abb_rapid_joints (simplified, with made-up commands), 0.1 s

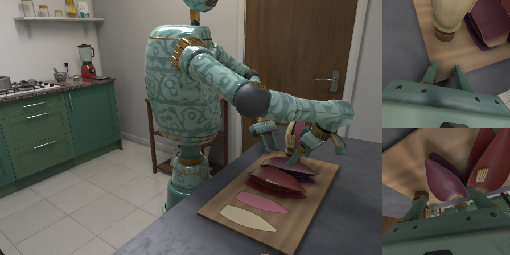R joints 66 51 -77 82 -112 106 34, 423 -282 89, -35 32 -88, -66 -75 -2, 100. L joints 62 20 -105 107 35 -55 68, 365 -70 27, 34 -55 -76, -85 -53 0, 40. Torso joints 416. Base. Camera 177 -1156 512, -14 93 -34, 99 13 -4
T_ROB_R: MoveAbsJ [65.6,51.0,-77.2,81.6,-112.5,105.9,34.2], v10, fine, tool0;
T_ROB_R: g_MoveTo 99.7;
T_ROB_L: MoveAbsJ [61.7,19.9,-104.9,106.5,34.7,-54.8,68.0], v10, fine, tool0;
T_ROB_L: g_MoveTo 39.9;
Set_torso [416.3];
Set_base [0.0,0.0,0.0];

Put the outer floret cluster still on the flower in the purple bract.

T_ROB_R: MoveAbsJ [63.9,54.5,-73.1,86.7,-111.3,103.2,45.9], v300, fine, tool0;
T_ROB_R: g_MoveTo 59.7;
T_ROB_L: MoveAbsJ [61.7,19.6,-105.1,105.9,35.1,-54.4,67.8], v30, fine, tool0;
